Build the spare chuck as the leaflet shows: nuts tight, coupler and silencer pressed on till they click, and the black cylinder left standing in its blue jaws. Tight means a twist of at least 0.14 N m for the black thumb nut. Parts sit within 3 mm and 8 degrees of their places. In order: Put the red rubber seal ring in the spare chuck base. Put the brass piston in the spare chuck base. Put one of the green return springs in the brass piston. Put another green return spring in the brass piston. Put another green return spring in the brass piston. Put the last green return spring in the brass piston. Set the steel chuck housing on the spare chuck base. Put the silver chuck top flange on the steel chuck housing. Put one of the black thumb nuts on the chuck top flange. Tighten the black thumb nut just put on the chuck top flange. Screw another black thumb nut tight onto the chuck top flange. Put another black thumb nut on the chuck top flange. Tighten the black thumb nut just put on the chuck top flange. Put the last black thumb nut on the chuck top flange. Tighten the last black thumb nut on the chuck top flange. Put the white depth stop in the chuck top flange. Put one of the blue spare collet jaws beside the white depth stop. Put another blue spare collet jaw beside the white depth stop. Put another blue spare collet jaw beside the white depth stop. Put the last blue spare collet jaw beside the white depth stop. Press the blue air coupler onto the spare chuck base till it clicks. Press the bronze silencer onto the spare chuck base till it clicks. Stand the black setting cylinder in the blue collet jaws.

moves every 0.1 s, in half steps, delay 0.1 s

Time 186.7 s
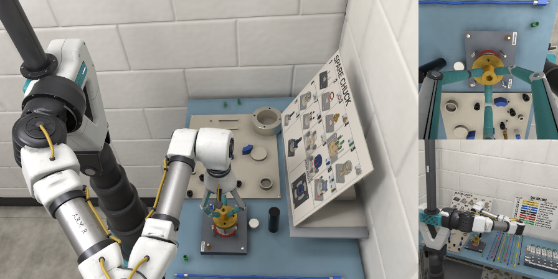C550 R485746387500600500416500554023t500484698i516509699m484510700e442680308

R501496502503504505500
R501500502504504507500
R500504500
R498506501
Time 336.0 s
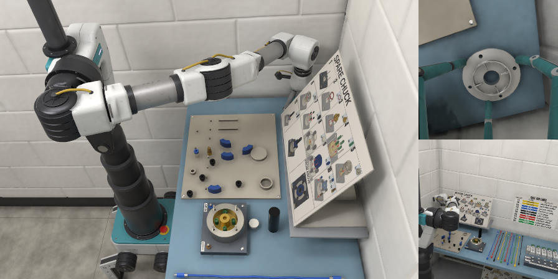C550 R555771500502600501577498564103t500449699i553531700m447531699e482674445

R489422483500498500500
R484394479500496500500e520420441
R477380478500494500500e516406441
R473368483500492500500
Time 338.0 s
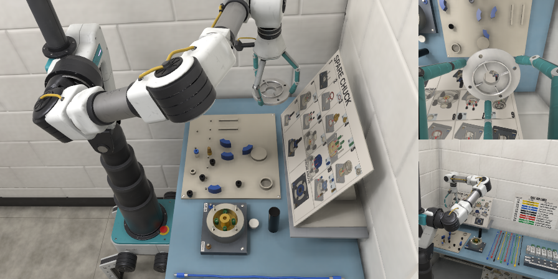C550 R521702457503600502554497584103t500449699i553531700m446530699e473621380

R416498388499484503500e435508381
R420498386498484501500e430516383
R425496384498484501500e422522386
R434496379498484501500e416530388
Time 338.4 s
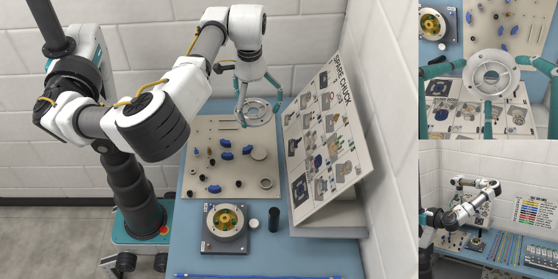C550 R507702438502600502546497589103t500449699i553531700m446530699e462622360

R441496375499484503500e409536392
R447502374499484503500e409544399
R450514375499486503500e404552404
R452534383498486501500e407562412
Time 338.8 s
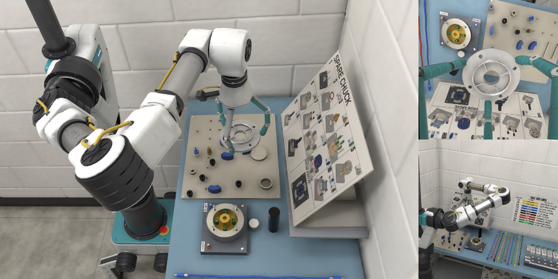C550 R498703416502600502537497593103t500449699i553531700m446530699e447627341

R454560395498488501500e411572421
R458584414498488501500e423576435
R463606432498488501500e438576449
R467618447498488501500e448576458
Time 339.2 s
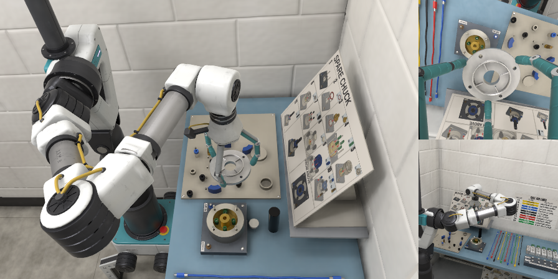C550 R490713398501600502531497595103t500449699i553531700m446530699e432638328

R469624455497490499500e451570465
R473620462499492498500
R476610468499494498500
R481590478500494500500
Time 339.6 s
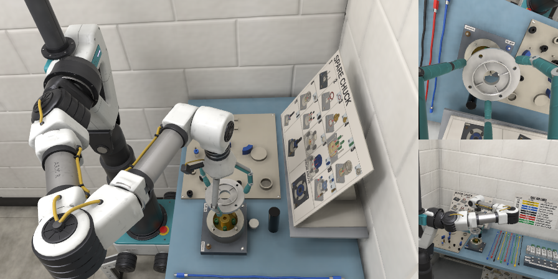C550 R486735390501600502525498597103t500449699i553531700m446530699e425650322

R489568488
R494542497t500518499i475483498m527485498
R498520501
hold
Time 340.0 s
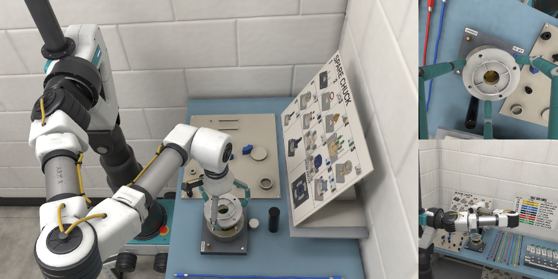C550 R484746387500600502523498597103t500449699i553531700m447530699e423656320

hold
Ri474486498m525484498
R496496502
hold
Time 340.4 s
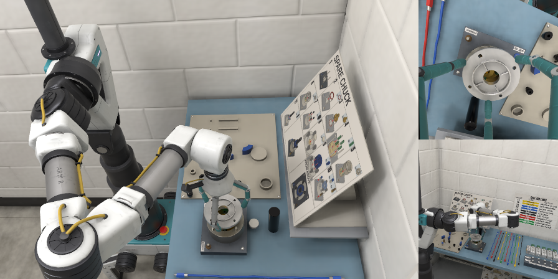C550 R484747387501600502523498597103t500448699i554530700m447531700e423656320

R500496496501500497500
R502496492
R502496492
R500496496
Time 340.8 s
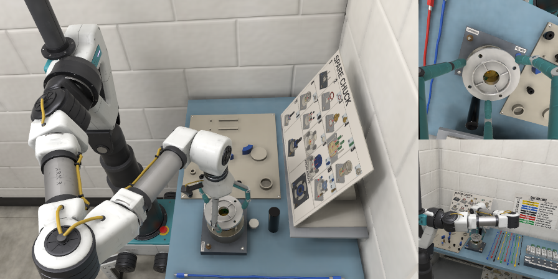C550 R484747386502600502523498597103t500448699i553530700m447530700e421657320

hold
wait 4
R498496505
R499496507
hold
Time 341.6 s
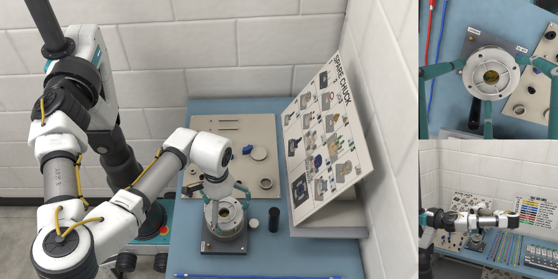C550 R484747386502600502523497597103t500448699i553530700m447530700e421657320

hold
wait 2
R498496501
R497496499501500502500
R496500497
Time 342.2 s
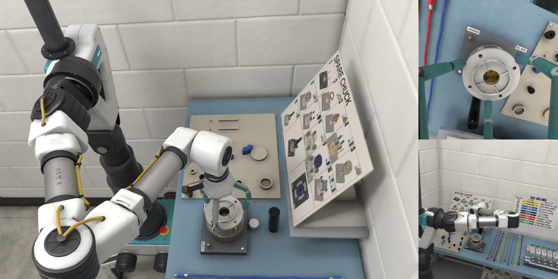C550 R485747386502600502523497597103t500448699i553530700m447530700e421657320

R497504499
R498508501
R499510503
R499510503
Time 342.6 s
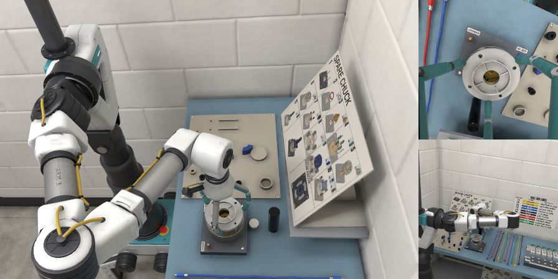C550 R484748386501600503523497597103t500448699i553530700m447530700e421657320

R498510501
R496510502
R496510502
R497510504m525483498
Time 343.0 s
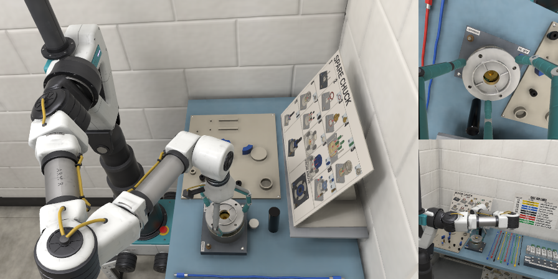C550 R484751386501600503523497597103t500448699i553530700m447530700e422658320

R499510503
R499510503
R499510503
R497510504
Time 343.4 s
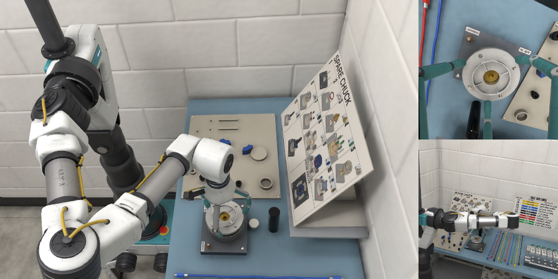C550 R484753386501600503523497597103t500448699i553530700m446529700e422658320

R497510504e497500499
R496508502e498496501
Ri475484498m526485498e495498498
hold
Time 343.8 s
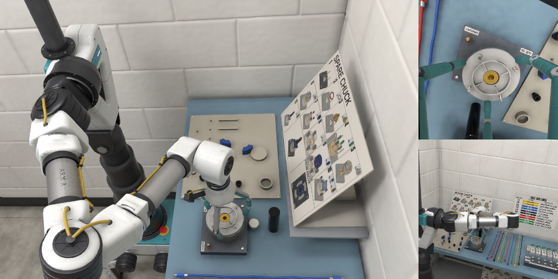C550 R484755386501600503523497597103t500448699i553530700m446529700e423658320

hold
R499500503t500509500i487492500m513492500
Rt500499500i499500500m500499500
Ri501501500m499500500
R498498501t500499500i501501500m499500500
Rt500499500i501501500m498501500
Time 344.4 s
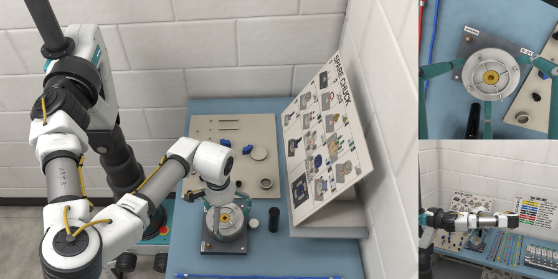C550 R484755386501600503523497597107t500446699i555531700m445530699e423658320

Rt500498500i501501500
Ri501501500
Rt500497500m501500500
R499488503t500495500i499500500m502500500
R497474504i498499500m503499500
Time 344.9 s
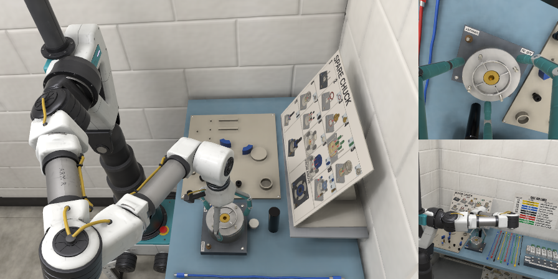C550 R484755386501600503523497597111t500444699i556532700m444531699e423658320

R497462504i497498500m503499500
R496456502i497498500
R498464501
hold
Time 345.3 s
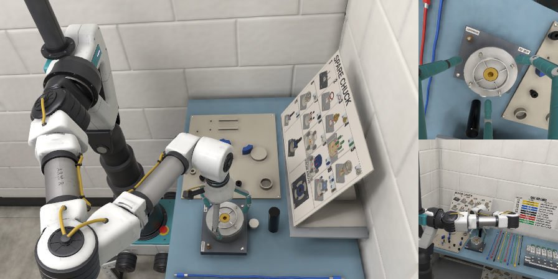C550 R484751386501600503523497597110t500440699i553531700m447530699e421657320

R499490503
hold
hold
R499484503
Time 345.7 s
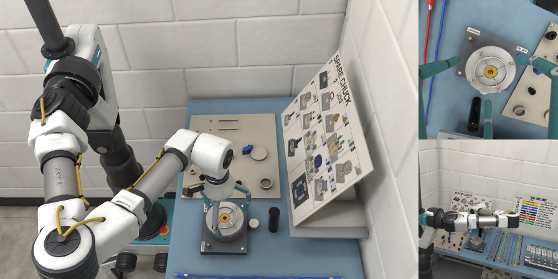C550 R484748386501600503523497597109t500440699i553530700m447530699e421657320

R499470503
R499462503
R496464502
R496474502
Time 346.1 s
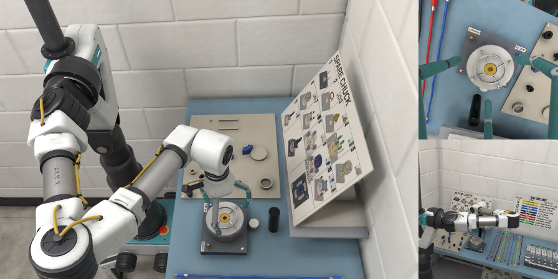C550 R485745386501600503523497597109t500440699i553530700m447530699e421656320

hold
hold
hold
B499500500
B491499500
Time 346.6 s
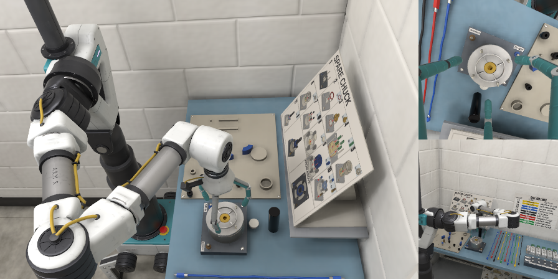C550 R484742386501600503523497597109t500440699i553530700m447530699e420655320

B476498500
B460497500
B450496500
B448495500
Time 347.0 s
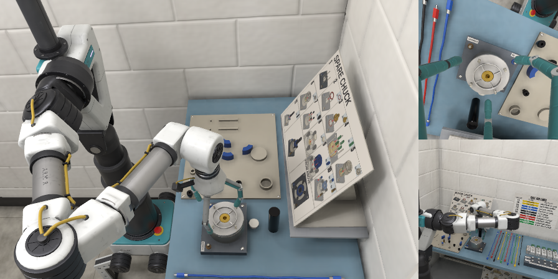C550 R476742385501600503523497597109t500440699i553530700m447530699e411655319

B453496501
B466497500
B482499500
hold
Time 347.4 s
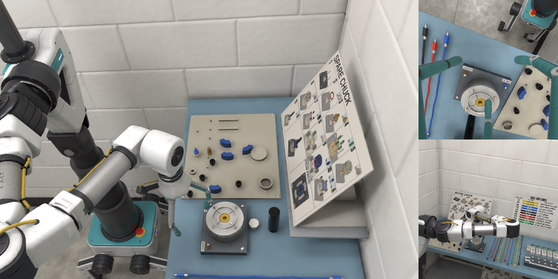C550 R456742384501600503523497597109t500440699i553530700m447530699e392655318

hold
hold
hold
hold
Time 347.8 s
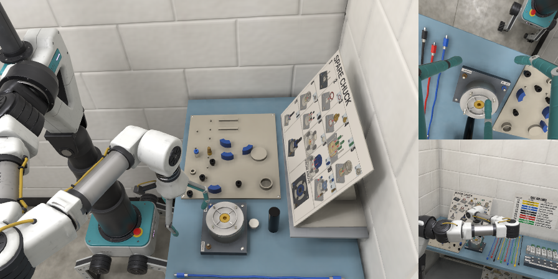C550 R456742385501600503523497597109t500440699i553530700m447530699e391655319

hold
hold
hold
R497486504t500502500i499500500m502499500
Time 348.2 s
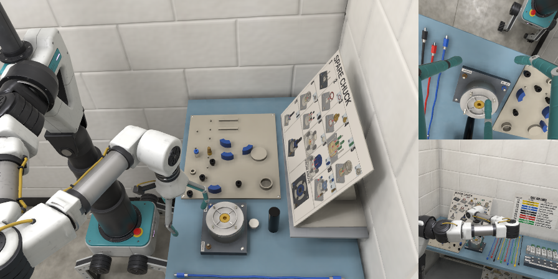C550 R455742385501600503523497597109t500440699i553530700m447530699e391655319

R498474508t500508500i494497500m507496500
R498468522500498500500t500513500i490494500m511494500
R499474535500492500500t500513500i490494500m511494500
R499492548500480500500t500512500i490494500m511494500
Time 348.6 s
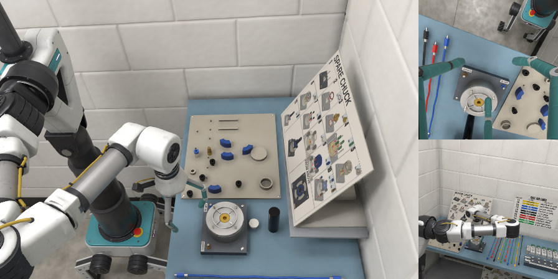C550 R455739386501600503523497597093t500448699i547527700m454526699e391654319

R501508556497466499500t500512500i490494500m510494500
R501520561497452499500t500512500i490494500m510494500
R499526562497444499500t500505500i490494500m509495500
R499528560499440498500t500504500i495497500m504498500e550494525
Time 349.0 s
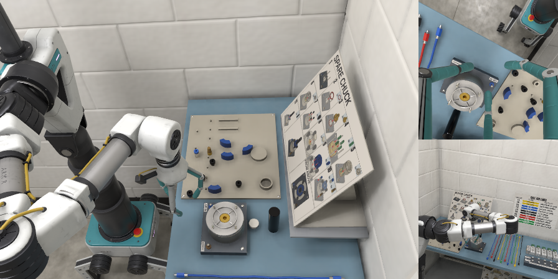C550 R456739394501600502506498600062t500465699i534519700m467519699e399652322

R499528557499438498500t500501500
R498526556499438498500t500507499i493496498m507496498
R499528557498438501500t500501500i498499500m502499500
R499528557498438501500t500505499i493496498m507496499
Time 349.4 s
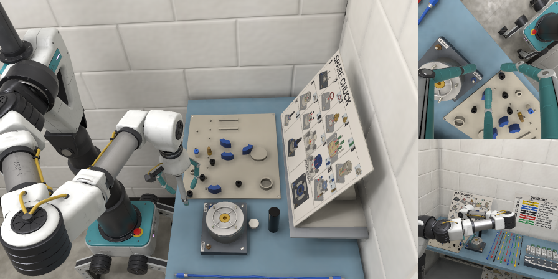C550 R456744402501600501475499597052t500468699i528516700m472516699e409651327

R500532559498440501500t500498501i502501501m498501501
R501536556500446500500
R497542549500456500500m496502501
R499540535500472500500t500499500e530514522
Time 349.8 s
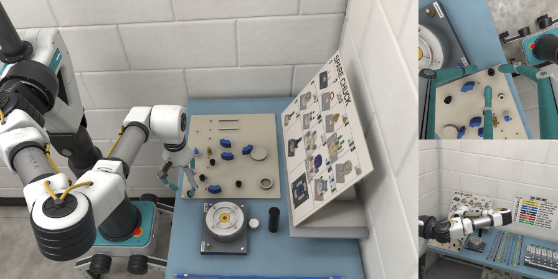C550 R456750413500600500440500580046t500470700i525515699m475515699e420652333

R498534522
R499520510
R498508505
hold
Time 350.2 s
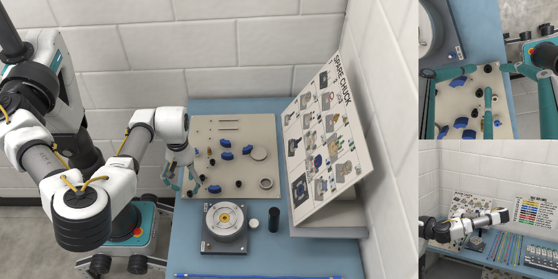C550 R456756417499600500430500572048t500469700i526515700m474515700e425654337

hold
hold
R498510501t500505500i495497500m505497500
R498522501499498498500
R498538501t500505500i495498500m505497500
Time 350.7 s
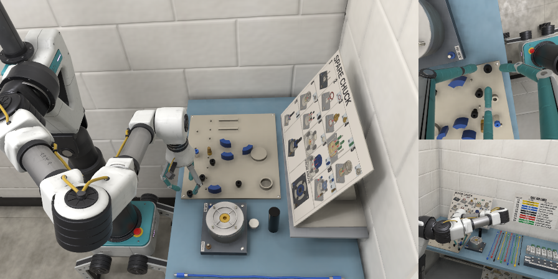C550 R456757417500600500430500572046t500471700i525514700m475515700e425655337

R499546503t500505498i494496498m506497498
R499542503t500502500i499500500m501500500
R499534503
R498520501t500499501m498501501
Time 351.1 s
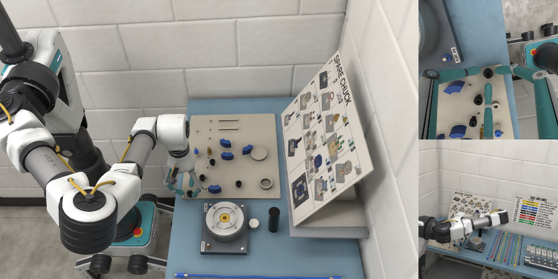C550 R457764417500600500430500571031t500477699i518511699m481511699e426659338

Ri501500500
hold
hold
Rt500503500i498499500m502499500
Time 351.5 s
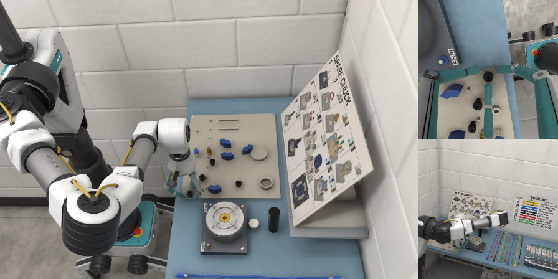C550 R457767417500600500430500571034t500476700i520512699m480512699e427661338

Rt500505500i496498500m504497500
Rt500505500i496498500
Rt500505500i496498500m504498500
Rt500505500i496498500m504498500
Rt500505500i496497500m504498500
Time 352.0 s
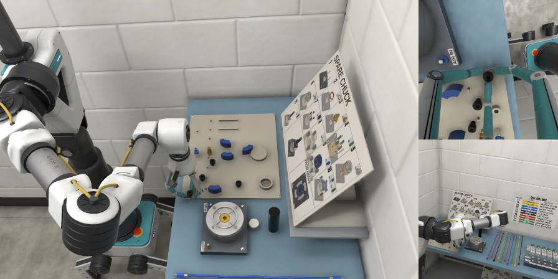C550 R456767417500600500430500571024t500483699i516509699m484509699e427661338

Rt500505500i496497500m504498500
Rt500500499i499500500m500499500
Rt500504498i495497498m505497498
Rt500509497i489494496m511494496
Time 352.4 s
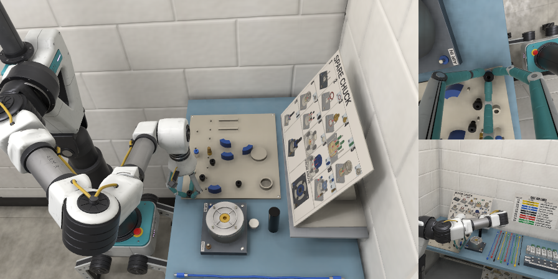C550 R457767417500600500430500571018t500486700i513508700m486508700e427661338

R499496503t500512496i486492494m515492494
R498482501
R500466496502498499500t500510497m514491494
R505444477502488499500t500509497
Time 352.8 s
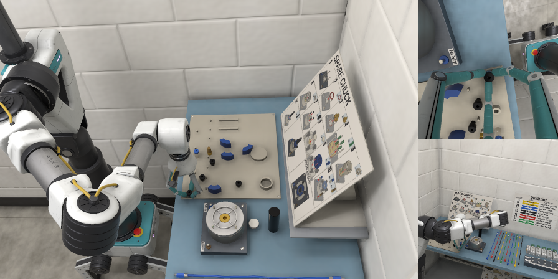C550 R457767417500600500430500571015t500488699i512508699m487508699e427660338

R512432455500476500500e450460463
R521432434500458500500e440456460
R530440422498442501500e436466458
R541452421498432501500e440478462
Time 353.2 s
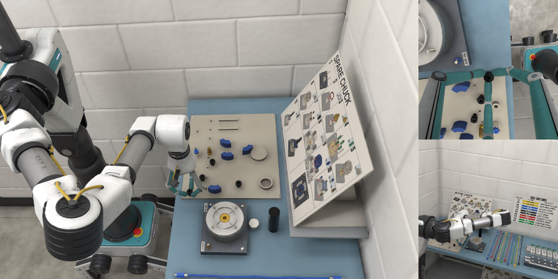C550 R459757411501600500422500562015t500488699i512507699m487507699e420654333

R548458426498428501500
R556462435497428499500
R560466442497428499500
R565470448497428499500m515493494
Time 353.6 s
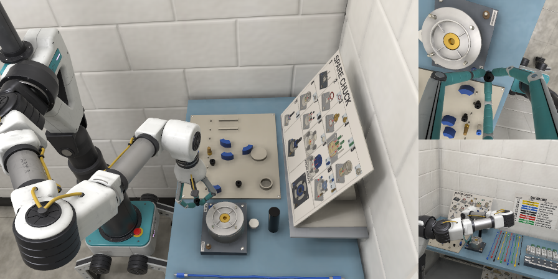C550 R466750398500600500404500527015t500488699i512507699m487507699e412651328

R571470450497428499500
R577470449499428498500e508490507
R581470449500432500500e516486512
R580478450499440498500
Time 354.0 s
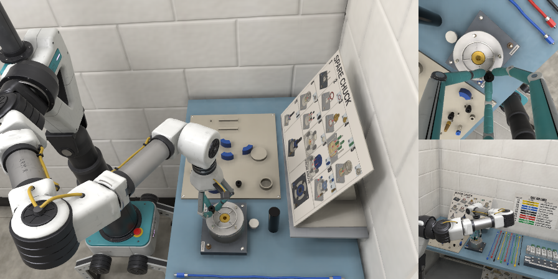C550 R478745388500600500401500485015t500488699i512507699m488508699e412650329

R571490455499452498500
R551506468499470498500
R531516481
R512514493
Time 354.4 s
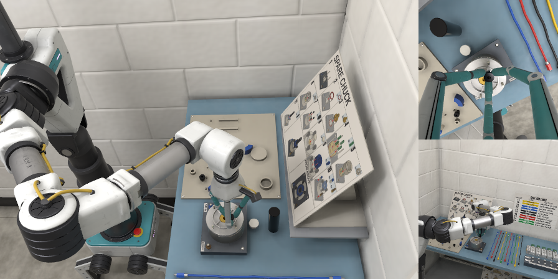C550 R491743380500600500410500457015t500488699i512507699m488508699e415649331

R504508498499498498500
hold
R496498502
hold
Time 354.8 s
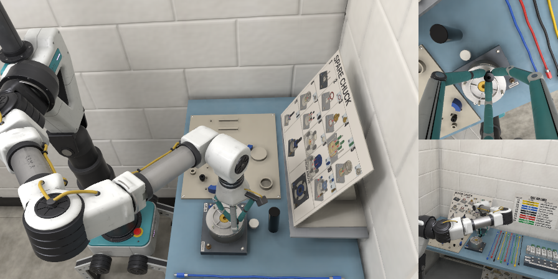C550 R493745379501600500411501454015t500488699i512507699m488508699e416650331

hold
R497498504
R499500503499500503500
R500502504i485493494m514491494
R500506504
R499508503
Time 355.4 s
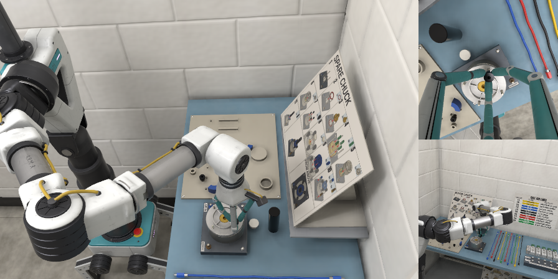C550 R493746379500600500411500454015t500488699i512507699m488508699e417650332

R498510501
R498510501
R497510504i487492495m515493495
R497510504
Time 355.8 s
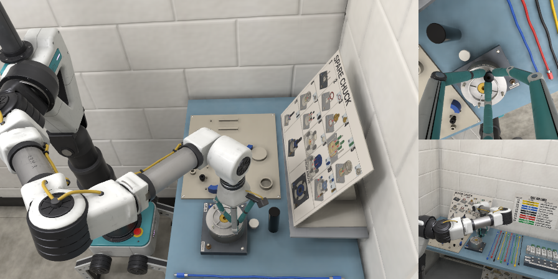C550 R493748379500600500411500454015t500488699i512508699m487507699e418651332

R497510504
R496508502
R499504503t500507498i488494496m513493495
Rt500505499i490495497m510494496
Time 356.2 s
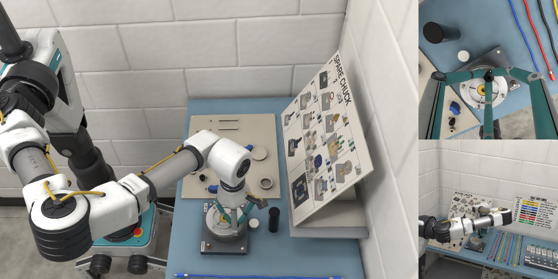C550 R493750379500600500411500454015t500488699i512507699m488508699e418652332

Ri489495496
hold
hold
R497498504500514500500t500508497i486493494m514492494
R496498502500532500500t500510496i483491493m517490493e497494499
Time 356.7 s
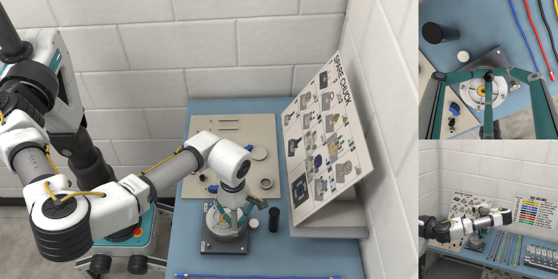C550 R493750379500600500411500454015t500488699i513508699m487508699e418652332

R496498502499568498500t500512496i481490492m518489492
R496496502499600498500t500510497i482492493m516490494
R497496504499624498500t500508498i485494495m513492495e500500500
R497496504500634500500
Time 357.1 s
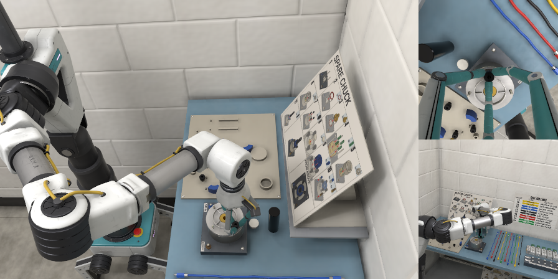C550 R493750379500600500401500485015t500488699i513507699m488508699e418651332

R497498504500636500500e501494502
R497498504500636500500t500510497i483494494m513491495
R497498504500636500500t500511496i481493493m515490494
R497498504500638500500t500513495i479492492m517489493e500500500
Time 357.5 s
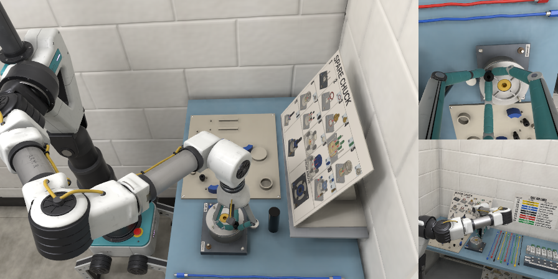C550 R493750379500600500425500566015t500487699i513507699m488507699e418650332

R497498504499638498500t500514495
R498496505499638498500
R498496505499636498500e500500500
R498496505500636500500
